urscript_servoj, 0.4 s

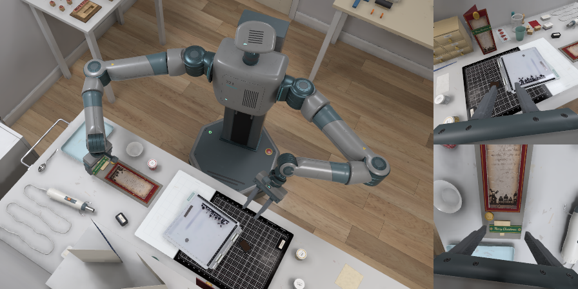R joints 81 67 -85 99 -104 96 -41, 564 -527 44, -4 -22 -97, 96 -29 3, 108. L joints 92 58 -84 134 -114 71 54, 584 200 184, 56 -27 -79, -44 -90 0, 51. Torso joints 610. Base. Camera 1116 173 1676, -45 -12 -88, -34 94 4
servoj([1.4075, 1.1628, -1.4767, 1.7215, -1.8121, 1.6734, -0.7182]) # right
rq_move(40) # right
servoj([1.6056, 1.0151, -1.4646, 2.3344, -1.9915, 1.2390, 0.9410]) # left
rq_move(154) # left
set_torso([0.610])
set_base([0.000, 0.000, 0.0000])

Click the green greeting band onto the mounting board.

servoj([1.3763, 1.1700, -1.4911, 1.7334, -1.8479, 1.6282, -0.8139]) # right
set_base([0.000, 0.000, 0.0003])
